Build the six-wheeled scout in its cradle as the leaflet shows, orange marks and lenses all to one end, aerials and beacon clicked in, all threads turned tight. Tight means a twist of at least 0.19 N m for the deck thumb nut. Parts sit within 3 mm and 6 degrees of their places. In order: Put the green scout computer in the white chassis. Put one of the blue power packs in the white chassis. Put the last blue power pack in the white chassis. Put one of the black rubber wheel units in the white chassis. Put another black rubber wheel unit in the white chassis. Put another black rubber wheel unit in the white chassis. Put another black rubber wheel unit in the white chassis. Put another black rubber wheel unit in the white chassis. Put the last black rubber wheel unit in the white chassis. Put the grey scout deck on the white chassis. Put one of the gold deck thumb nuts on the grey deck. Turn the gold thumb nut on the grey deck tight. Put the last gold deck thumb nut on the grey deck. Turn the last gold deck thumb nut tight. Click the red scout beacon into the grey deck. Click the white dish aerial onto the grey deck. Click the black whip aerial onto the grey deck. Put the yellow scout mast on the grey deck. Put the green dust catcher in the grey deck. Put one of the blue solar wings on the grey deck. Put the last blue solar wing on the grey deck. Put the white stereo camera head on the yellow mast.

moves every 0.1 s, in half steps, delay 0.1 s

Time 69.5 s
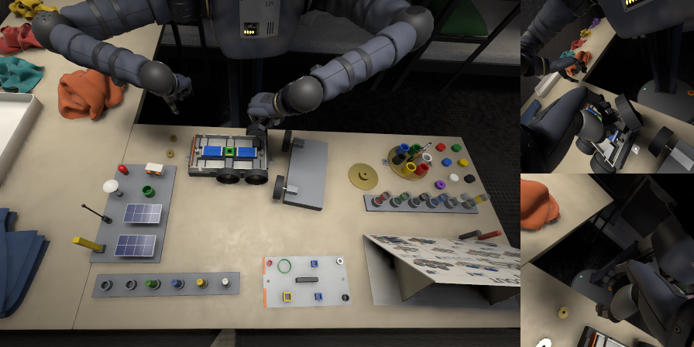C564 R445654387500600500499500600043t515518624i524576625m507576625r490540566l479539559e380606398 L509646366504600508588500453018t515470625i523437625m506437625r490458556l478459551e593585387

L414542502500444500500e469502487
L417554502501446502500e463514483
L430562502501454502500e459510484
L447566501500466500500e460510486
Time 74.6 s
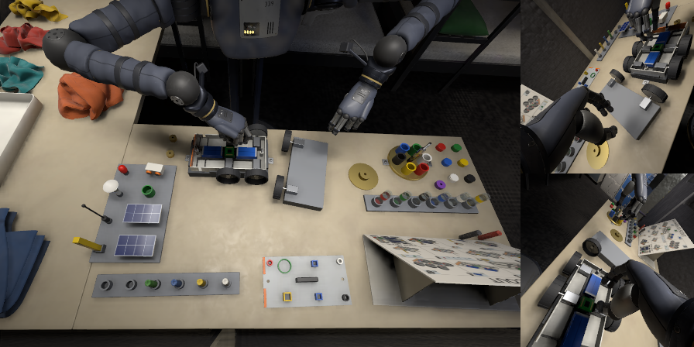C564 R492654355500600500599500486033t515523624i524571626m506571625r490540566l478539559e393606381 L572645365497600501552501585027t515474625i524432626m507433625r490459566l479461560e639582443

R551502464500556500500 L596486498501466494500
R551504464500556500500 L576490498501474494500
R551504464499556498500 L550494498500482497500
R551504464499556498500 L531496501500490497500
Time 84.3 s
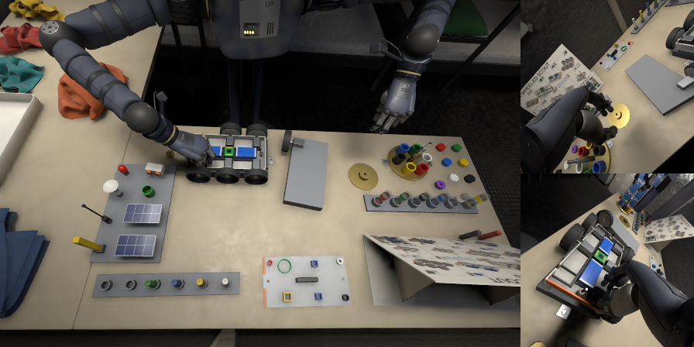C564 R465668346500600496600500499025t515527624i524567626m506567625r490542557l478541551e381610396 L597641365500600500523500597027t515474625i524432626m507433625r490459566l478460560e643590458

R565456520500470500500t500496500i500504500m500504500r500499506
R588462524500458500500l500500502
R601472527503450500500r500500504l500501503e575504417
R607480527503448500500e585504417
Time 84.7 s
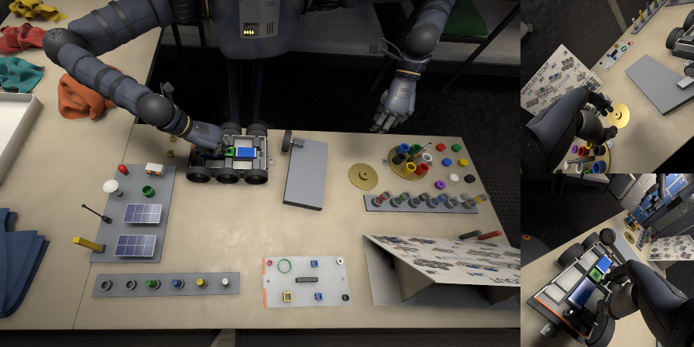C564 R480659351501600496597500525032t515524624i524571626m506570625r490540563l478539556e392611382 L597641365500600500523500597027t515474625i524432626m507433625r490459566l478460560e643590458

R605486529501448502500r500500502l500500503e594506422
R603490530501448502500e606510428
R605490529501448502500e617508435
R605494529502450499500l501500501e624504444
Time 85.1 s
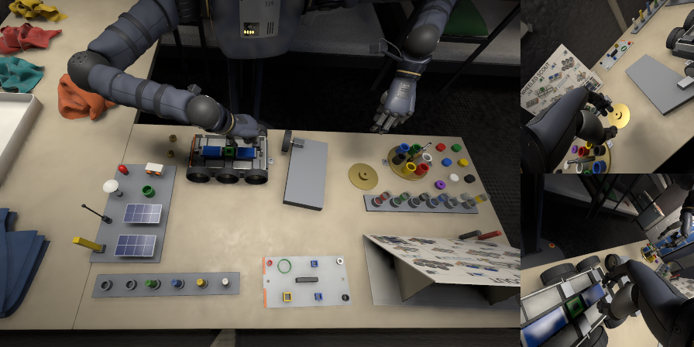C564 R503656357501600498579500561033t515523624i524571626m506571625r490540566l478539559e416613366 L597641365500600500523500597027t515474625i524432626m507433625r490459566l478460560e643590458

R605498529502450499500e624502457
R605500529500450500500e635502466
R602504528501450502500e637504480
R595508526501452502500e635502492
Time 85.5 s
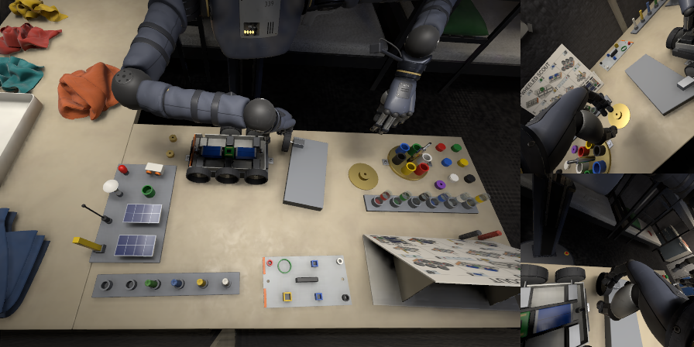C564 R526656363501600500551500586033t515523624i524571626m506571625r490540566l479539560e445613358 L597641365500600500523500597027t515474625i524432626m507433625r490459566l478460560e643590458

R584514525500458500500e618502503
R567516520498466501500e596502511
R547518514498478501500e568506512
R526518507499488498500e539504507
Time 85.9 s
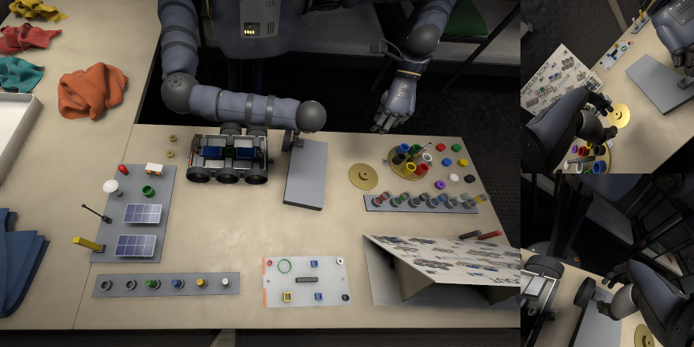C564 R543659368500600500523500597033t515523624i524571626m506571625r490540566l479539560e467614360 L598641365500600500523500597027t515474625i524432626m507433625r490459566l478460560e643590458

R510514502499494498500
hold
R500502500
hold
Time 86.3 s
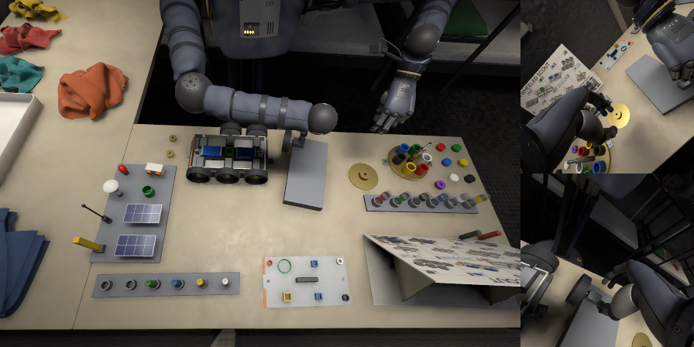C564 R546661368500600500519500598033t515523624i524571626m506571625r490540566l479539560e469614360 L598641365500600500523500597027t515474625i524432626m507433625r490459566l478460560e643590458

hold
hold
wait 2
R500520500
R500540500
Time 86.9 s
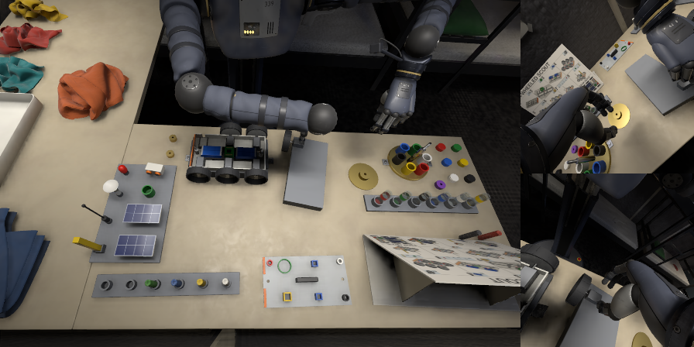C564 R546662368500600500520500598033t515523624i524571626m506571625r490540566l479539560e469615360 L598641365500600500523500597027t515474625i524432626m507433625r490459566l478460560e643590458

R500548500
R501542502t500504500i500495499m500496500
R501532502t500505500i500494499
R498520501i500495500m500496500
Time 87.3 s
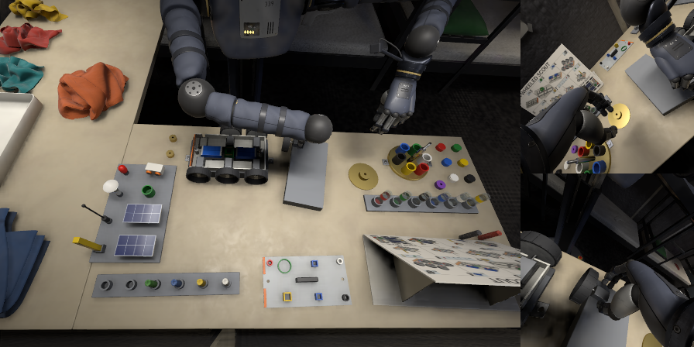C564 R546672368500600500519500598027t515526624i524567625m506568625r490540566l479539560e469620361 L598641365500600500523500597027t515474625i524432626m507433625r490459566l478460560e643590458

R500508500t500504500i500496500m500496500
R500502500t500499500i500501500m500500501
Rt501504499i499499499m500498499r500500499l500500499
Rt501509498i499496499m500496499r500500497l500500497
Rt501512497i499494499m500495498
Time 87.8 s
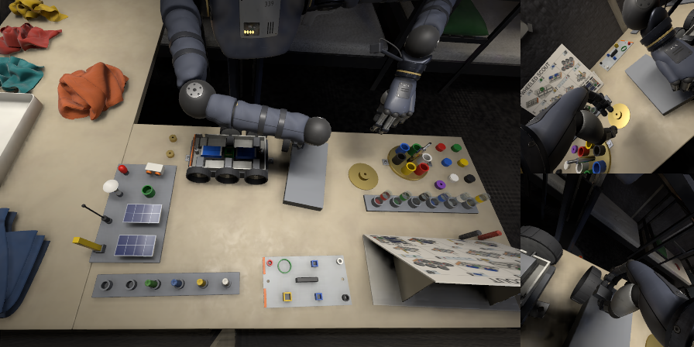C564 R546673368500600500520500598021t515529624i523565625m506565625r490541565l479539559e469621362 L598641365500600500523500597027t515474625i524432626m507433625r490459566l478460560e643590458

Rt501510498r500500497l501500497
Rm500495499r500500497l501501498
Rl501501498
R500496500r500500497l500500498
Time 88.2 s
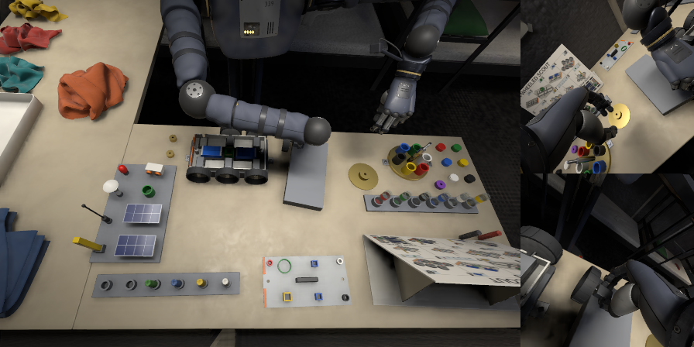C564 R546673368500600500520500598018t515531624i523564625m507564625r490540561l479540555e469621362 L598641365500600500523500597027t515474625i524432626m507433625r490459566l478460560e643590458

R500490500l500500498
R500484500r500500497l500500498
R498484501
R498490501r499501498l500501498
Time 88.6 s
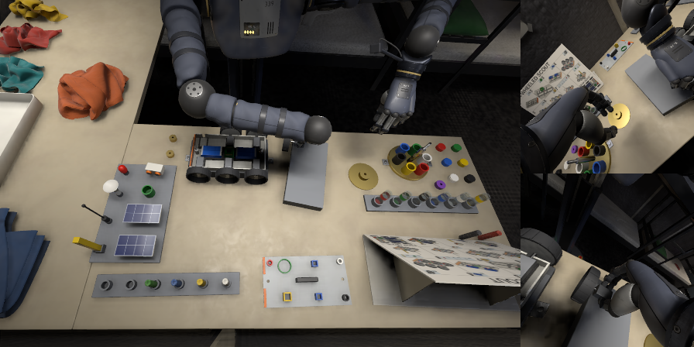C564 R546671368500600500520500598018t515531624i523564625m507564625r491540558l479540553e469620361 L598641365500600500523500597027t515474625i524432626m507433625r490459566l478460560e643590458

R500494500
hold
Rr500501499l500501499
R497494500501502502500
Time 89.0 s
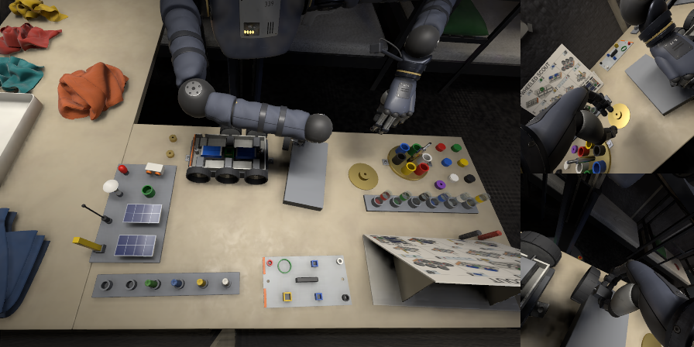C564 R546670368500600500520500598018t515531624i523564625m507564625r490541557l478541551e469620361 L598641365500600500523500597027t515474625i524432626m507433625r490459566l478460560e643590458

R493472498501508502500
R489446496500516500500m499495498r500502499e473470488
R481420492501526502500e455456485
R474404490501536502500e446452484
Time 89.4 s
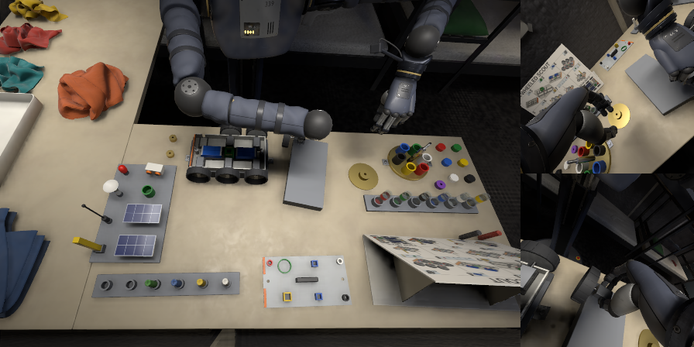C564 R544662368500600500528500596018t515531624i523564625m506564625r490543556l478542551e464614359 L598641365500600500523500597027t515474625i524432626m507433625r490459566l478460560e643590458

R474410490501536502500e447460489
R478428492501530502500e458464493
R485456494501522502500
R492478496501514502500
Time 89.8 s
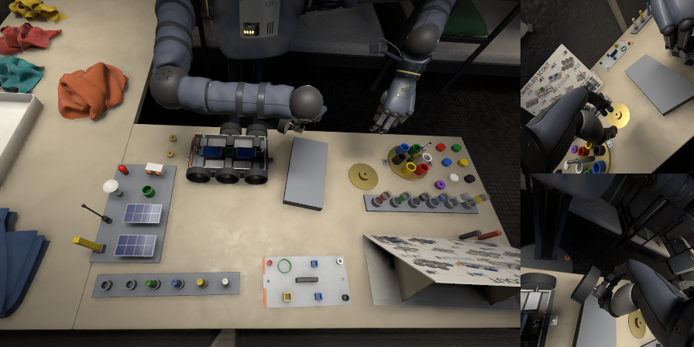C564 R539645366499600501551500586018t515531624i523564625m506563625r490543556l478542551e454607357 L597641365500600500523500597027t515474625i524432626m507433625r490459566l478460560e643590458

R496492498
hold
hold
B500500499
Rt499509497m500496498 B500500493
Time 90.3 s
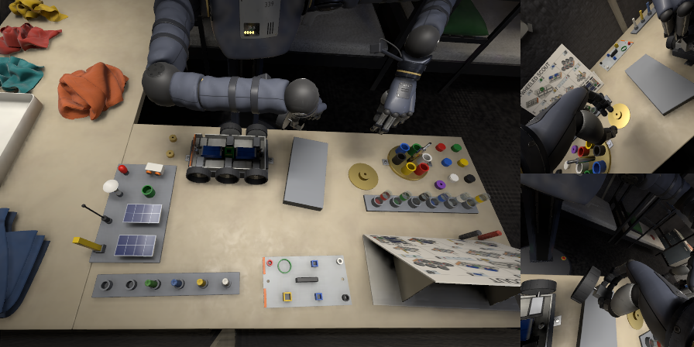C564 R538643365498600502554500584018t515531624i523564625m506563625r490543556l478542551e453606357 L598641365500600500523500597027t515474625i524432626m507433625r490459566l478460560e643590458

B500500482
L497500500 B500500468
B500500455
B500500445
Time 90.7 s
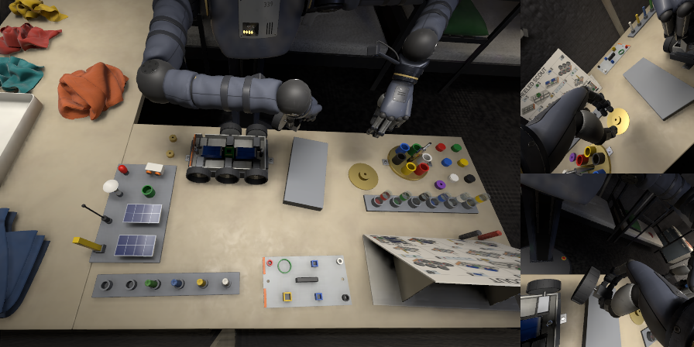C564 R534643364498600502558500581018t514531624i523564625m506564625r490543556l478542551e448606360 L593641360499600500528500596027t515474625i524432626m507433625r490459566l478460560e642590451

R494498499 L496498498 B500500437
B500500431
B500500426
L498500501 B500500425
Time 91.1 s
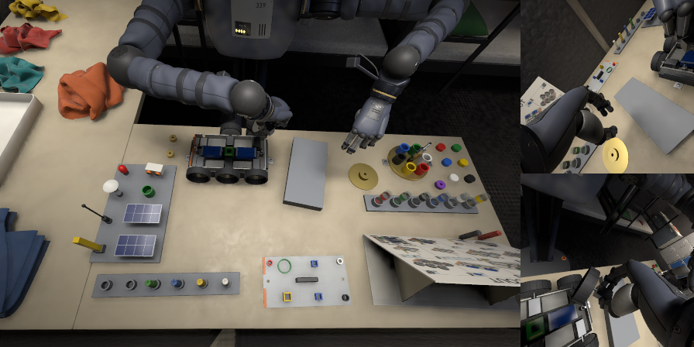C564 R510643359499600502574500567018t514531624i523564625m506564625r490543556l478542551e423606376 L567641343500600500548500588027t515474625i524432626m507433625r490459566l478460560e634590417

B500500426
B500500430
B500500435
B500500443
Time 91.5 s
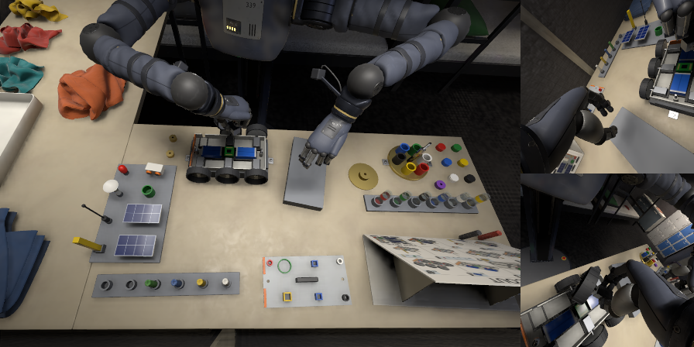C564 R486643360499600502587499549018t514531624i523564625m506564625r490543556l478542551e405606396 L537641332500600500566500575027t515474625i524432626m507433625r490459566l478460560e620590390

Rt501509498i500495499 B500500453
R503500500 B500500465
B500500478
L504500502 B500500491
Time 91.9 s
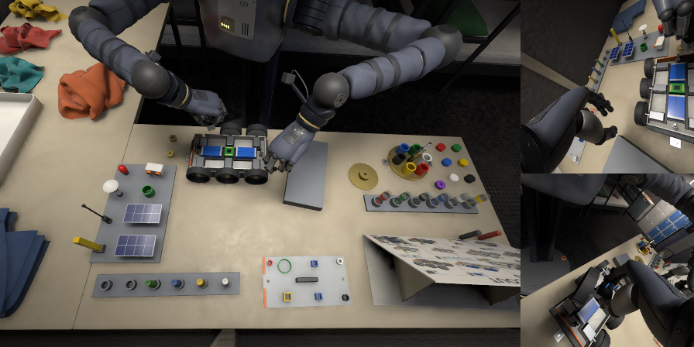C564 R472643364500600502593499537018t514531624i524563625m506564625r490543556l478542551e398606407 L519641329500600500576500566027t515474625i524432626m507433625r490459566l478460560e610590377

R504498499 L506500501
hold
hold
R498498501
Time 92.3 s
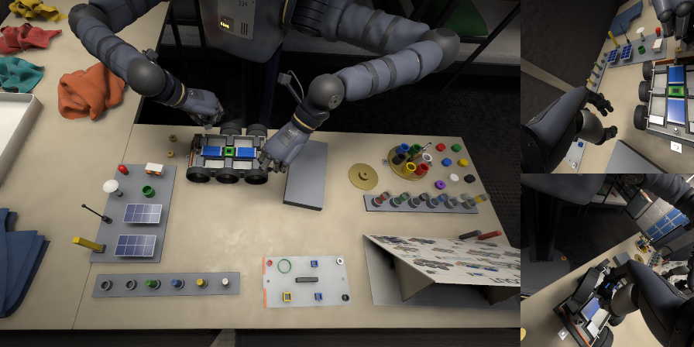C564 R472643364499600502593500536018t514531624i524563625m506564625r490543556l478542551e398606407 L519641329500600500576500565027t515474625i524432626m507433625r490459566l478460560e610590378

hold
hold
hold
R495518504500510500500
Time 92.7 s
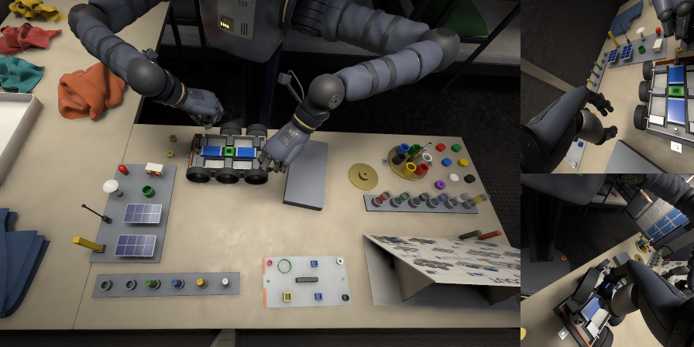C564 R471643364499600502593500536018t514531624i524563625m506564625r490543556l478542551e398606407 L519641329500600500576500565027t515474625i524432626m507433625r490459566l478460560e610590378

R485540507501522502500t502510497i499495498m500496499
R476562509503532500500
R473574511502538499500
R478572510500534500500e462530538
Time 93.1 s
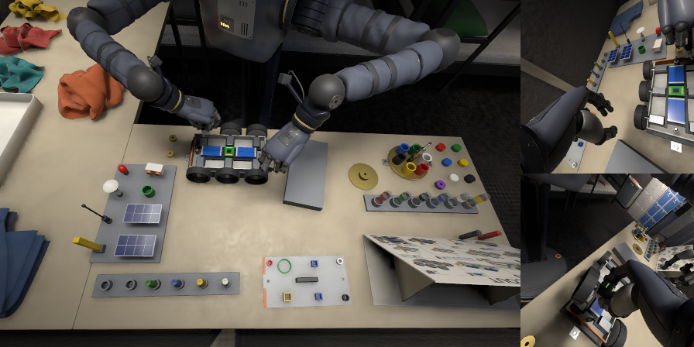C564 R467656365500600504599500515018t515531624i524564625m506564625r490543556l478542551e390613414 L519641329500600500576500565027t515474625i524432626m507433625r490459566l478460560e610590378

R483558508501528502500e473520530
R491540508501518502500e484512518
R495526504500510500500
hold
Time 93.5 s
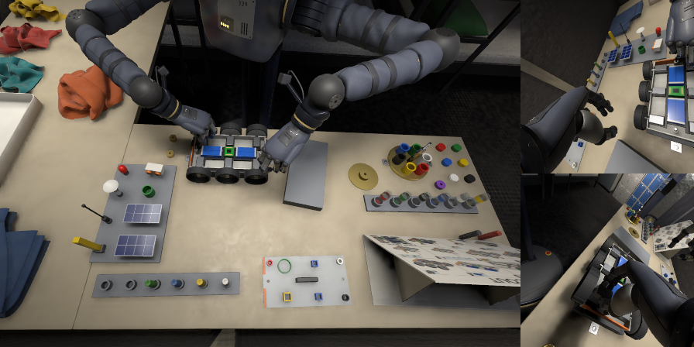C564 R465666367500600504600500500018t515531624i523564625m506564625r490543556l478542551e386616418 L519641329500600500576500565027t515474625i524432626m507433625r490459566l478460560e610590378

R498502501
hold
hold
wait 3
R498506501502500499500
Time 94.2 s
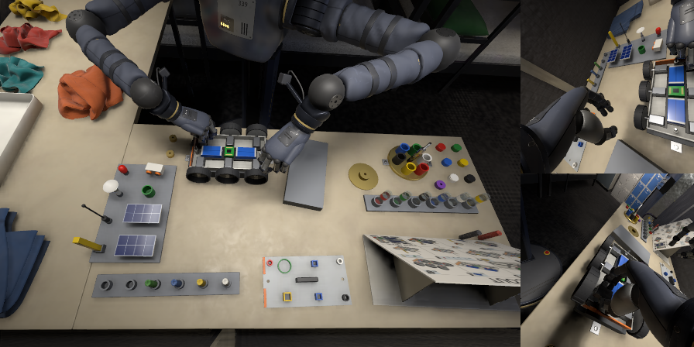C564 R465666367500600504600500500018t515531624i523564625m506564625r490543556l478542551e386617419 L519641329500600500576500565027t515474625i524432626m507433625r490459566l478460560e610590378

R497514500503502500500
R498518501503502500500
R500516503
R500514503
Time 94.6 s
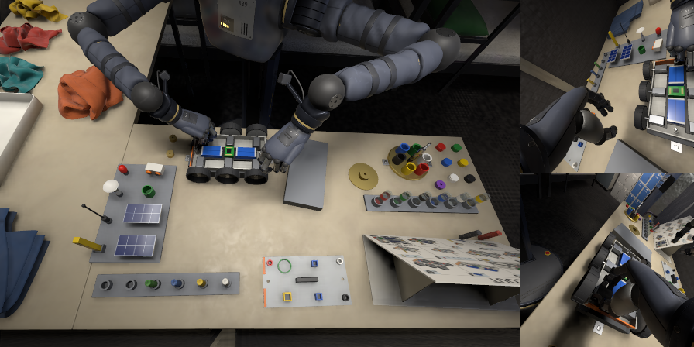C564 R464670367500600506600500499018t515531624i523564625m506564625r490543556l478542551e386619419 L519641329500600500576500565027t515474625i524432626m507433625r490459566l478460560e610590378

R500512503
R500512500
R500510500
R500506500
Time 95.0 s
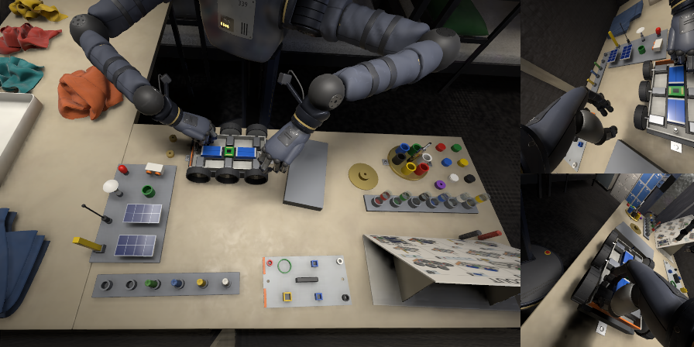C564 R464672367500600506600500499018t515531624i523564625m506564625r490543556l478542551e386620419 L519641329500600500576500565027t515474625i524432626m507433625r490459566l478460560e610590378

hold
hold
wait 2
Rt500504499i500497499m500498499 L508508478500492500500
Rt499500500i500499500m500499500 L518516452500482500500e497510493
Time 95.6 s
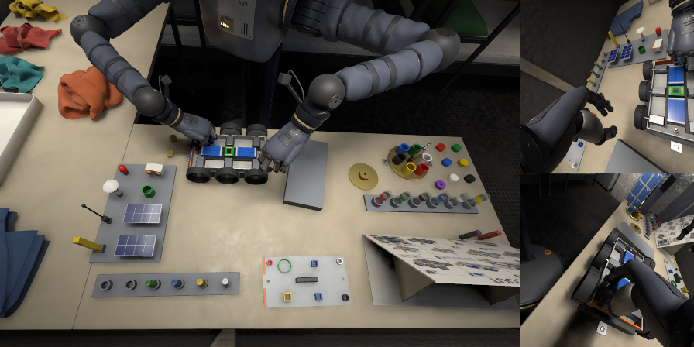C564 R464673367500600506600500499018t515531624i524564625m506564625r490543556l478542551e387620419 L519641328500600500576500566027t515474625i524432626m507433625r490459566l478460560e610590377

R500498500t500498500i500502500m500502500 L530526425500472500500
R500496500t500498500i500502500m500502500 L537534406500464500500
R499490498i500502500 L540538396500462500500
R499484498i500501500m500501500 L540540393499460498500
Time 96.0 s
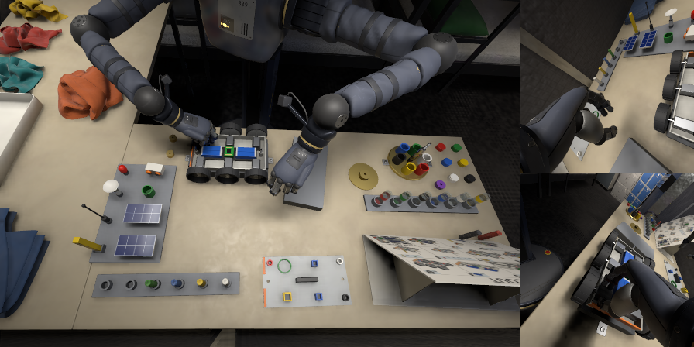C564 R464672367500600506600500499022t515529624i524566625m506566625r490543556l478542551e386620419 L526648311500600501559499581027t515474625i524432626m507433625r490459566l478460560e607591373

R500478500t500499500 L540540393497460500500
R496472501500502500500t500498500m500501500r500499502l500499501 L540542393497460500500
R475454504500514500500r500498506l501498505 L540544393497460500500
R452438510500528500500i500501500r500498504l500498504e454460542 L539546395499460498500
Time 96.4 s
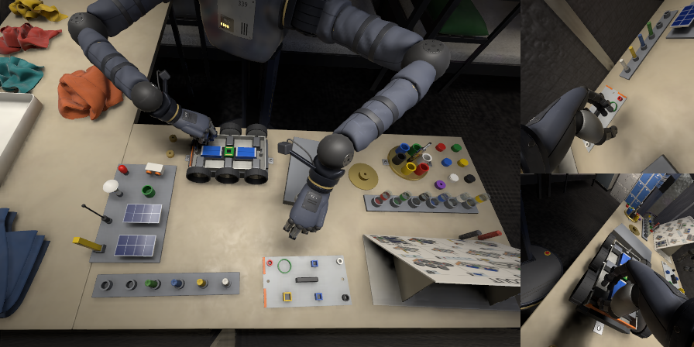C564 R463667367500600506600500497024t515528624i524566625m506567625r490543557l478541551e384617421 L535657287500600501532499595027t515474625i524432626m507433625r490459566l478460560e597592364

R427434520497540500500r500498507l501498506e437454568 L536546402499462498500
R409438527497550500500e430458592 L531544411497466500500
R403444529500556500500r500499505l501500504e438462598 L526542428497472500500
R402448528500556500500l500500502e449462600 L520538445497480500500
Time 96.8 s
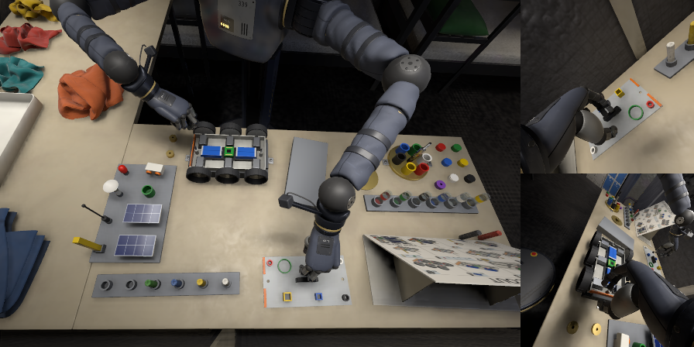C564 R449654371501600504595500470025t515527624i524567625m506567625r490540564l479539557e373609434 L541666269500600501509499600027t515474625i524432626m507433625r490459566l478460560e587594357

R403452526498556501500 L514530466497486500500
R404454528498556501500 L506520482
R404454528498554501500 L501510494
R403456529500554503500 L500502500
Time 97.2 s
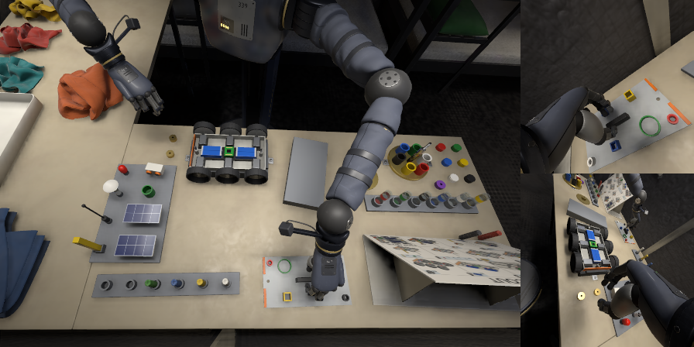C564 R425642378503600502570499429025t515527624i524567625m506567625r490540566l479539559e363602462 L545674260500600500498500600027t515474625i524432626m507433625r490459566l478460560e579599353

R403460529501556502500
R403460526501556502500
R408462525500554503500e501484566
R412466524500550503500e502488560
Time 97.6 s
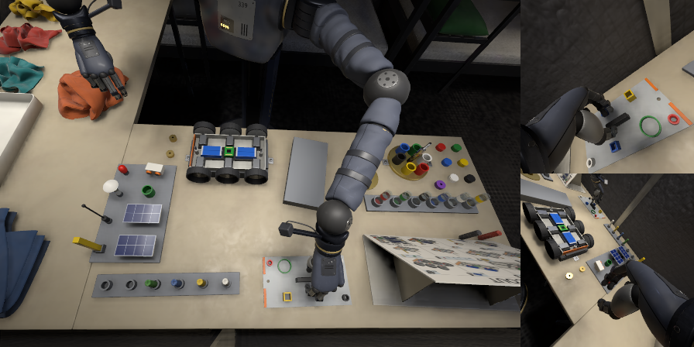C564 R404633384502600501535500406025t515527624i524567625m506567625r490540566l479539559e362599479 L545674260500600500498500600027t515474625i524432626m507433625r490459566l478460560e579599353

R425470522500542503500e504492543
R440478518501534502500
R459484510501524502500
R477490506501514502500
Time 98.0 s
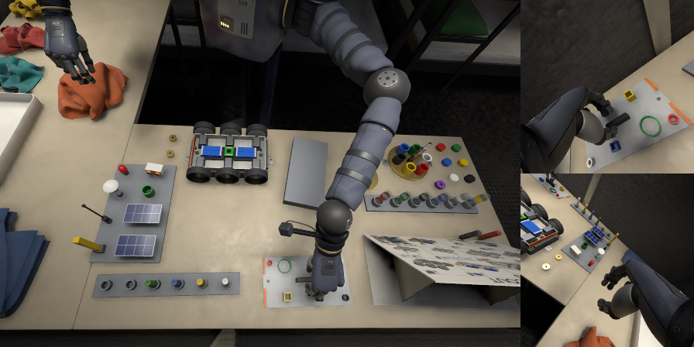C564 R389627388501600500505500400025t515527624i524567625m506567625r490540566l479539559e362598487 L545674260500600500498500600027t515474625i524432626m507433625r490459566l478460560e579599353

R490496503
R497498503500502500500
R500500500
hold
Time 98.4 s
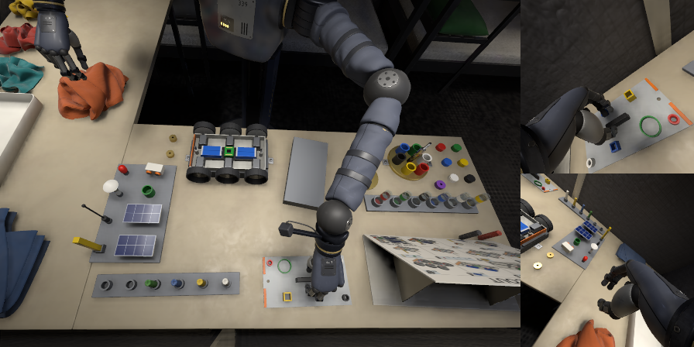C564 R386626389501600500501500400025t515527624i524567625m506567625r490540566l479539559e363598487 L545674260500600500498500600027t515474625i524432626m507433625r490459566l478460560e579599353

hold
hold
L500514500
L499528498
